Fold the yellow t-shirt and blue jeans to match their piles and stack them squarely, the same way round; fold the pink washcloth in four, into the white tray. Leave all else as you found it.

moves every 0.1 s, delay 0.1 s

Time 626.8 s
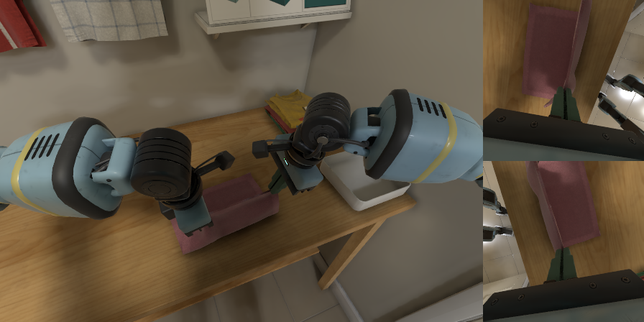C545 R517604330474596514463477590002e601552288 L478606310508597521540516410003e397556286 E500545

R491503520497499498500 L492502518493500497500
R490505521497499498500 L491504519492500497500
R490507521497499498500 L491507519492500497500
R490510520497499498500 L491509518492500498500
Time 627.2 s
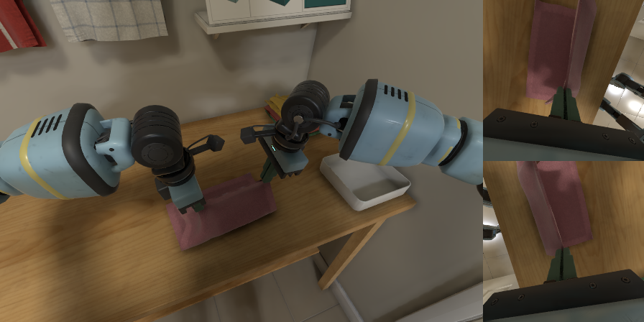C545 R513606339477597509461483591002e592552292 L475608318513599509541503409002e396557285 E500545

R490511519497499498500 L492509517493500498500e502501501
R491511518498499498500 L492509516493500497500
R492512517498500498500 L492510516492500497500
R493513515 L493511514493500498500
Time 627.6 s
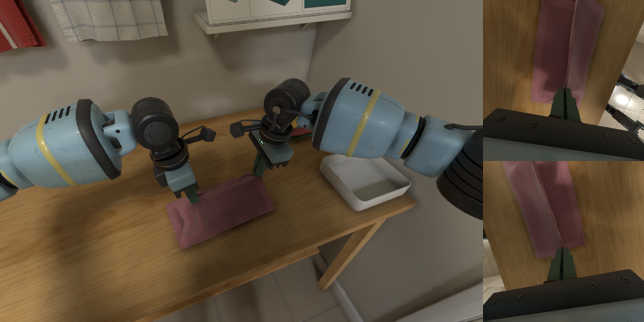C545 R509611347479598504460488591002e580554296 L471612325516599498541491409002e396558285 E500545

R494513514500499499500 L495512512494500498500
R495513512500499499500 L495512511494500498500
R494514511 L495513510494500498500
R495515510500499499500 L496513509494500498500
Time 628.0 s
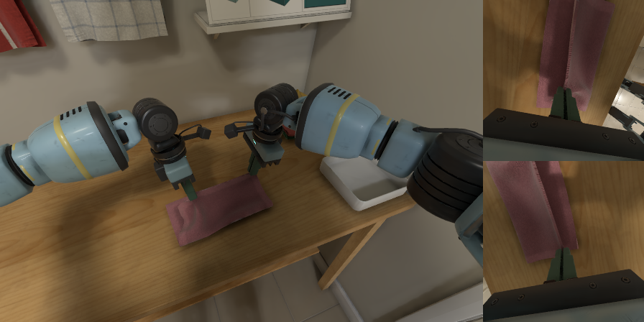C545 R506616353481598503459489591002e571556297 L468617331519597488540481410002e399561286 E500545

R496515509 L496513508495500498500
R496514508 L496513507495499498500
R496513507 L497512506495499498500
R497512506 L498511505496500498500
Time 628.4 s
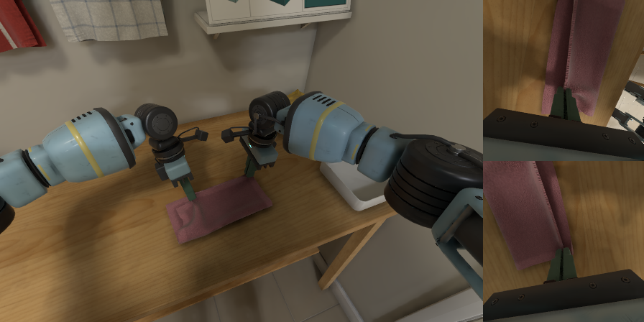C545 R504623357482598503458490590002e564559297 L467623334523595480540472413002e403564287 E500545

R498511505500500499500 L498510504497500499500
R499507502 L499506502
hold
hold
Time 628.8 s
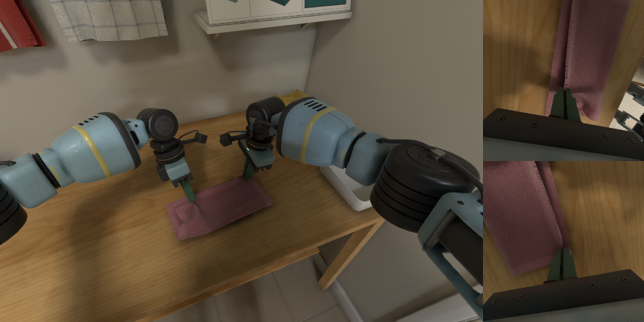C545 R504627358482598503458490590002e559561296 L466626336524594477539469414002e406566287 E500545

R500501502501500500500 L499501502
R499502504502500501510 L498502504500500499510
R498502504502500501505 L498501504500500499505
R499501503502500501507 L499500503500500500504
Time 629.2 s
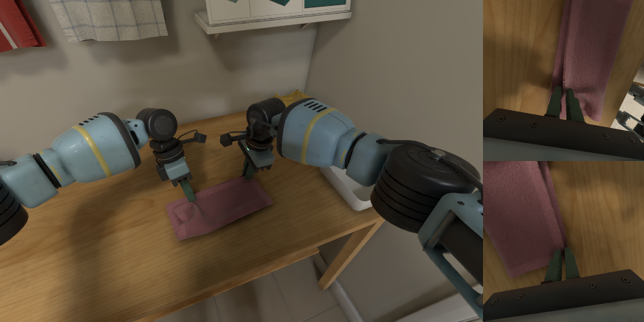C545 R503627359481598505458488590012e559561296 L465626337524594477539468414010e406567288 E500545

R499499502 L499500502
R500499501501500500514 L499500502500500500516
R499499501
R499499501501501501500 L500499501
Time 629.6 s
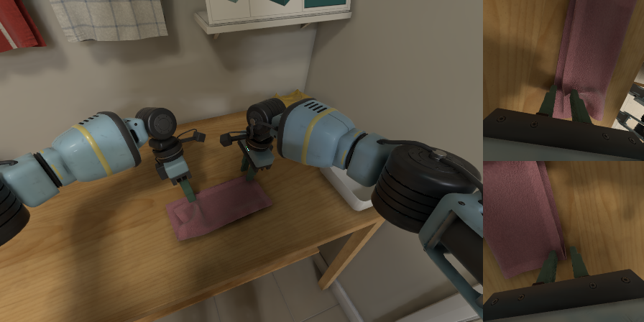C545 R503627360481598507458486590026e560561296 L465626338524594477539468414026e406566288 E500545

R499495501500503501500 L500496501500500501500
R501492500499505501504 L500493502501499501500
R501489500499507501500 L499491502502498501500
R501488500499508501503 L498490502502497502503
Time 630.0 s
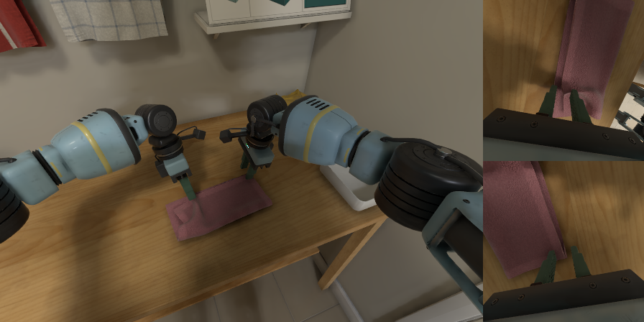C545 R503624360480598507464486592030e561560296 L465624338524595478540470414026e406566288 E500545

R500487500499509501500 L498490501502497502500
R501488500498511501500 L498490501502496502500e494491500
R501490500497513501500 L498490501502496502500
R501491500497515500503 L499491501502497502500
